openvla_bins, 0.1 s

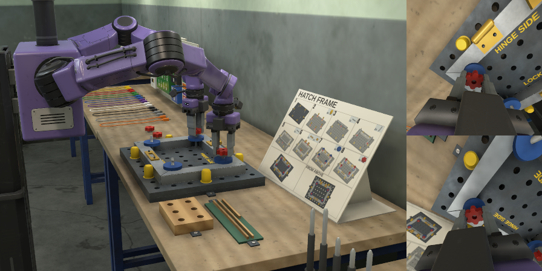R 63 49 1540, 2 96 27, -91 -9 39, 37. L -26 -17 1779, 2 96 28, -60 23 -77, 37. Base. Camera 1384, -1 -96 -27

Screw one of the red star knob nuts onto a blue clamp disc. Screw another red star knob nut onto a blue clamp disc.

128 128 128 128 128 128 76 128 128 128 128 128 128 76 128 128 128
